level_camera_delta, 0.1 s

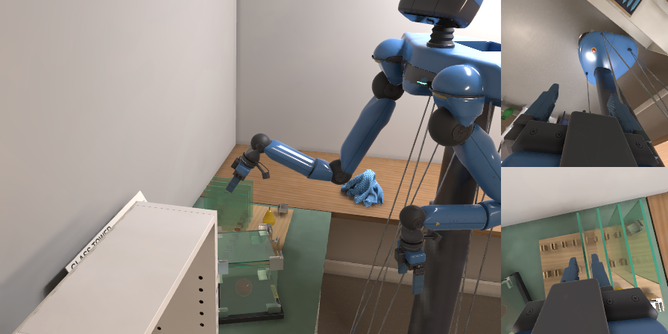R -60 845 1735, -49 86 10, 22 1 98, 27. L 511 922 1254, 12 99 2, -14 0 99, 94. Base. Camera 1060, 1 40 92, 100 -2 0

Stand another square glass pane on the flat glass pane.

R500500499500500500500 L500500500 B500500500
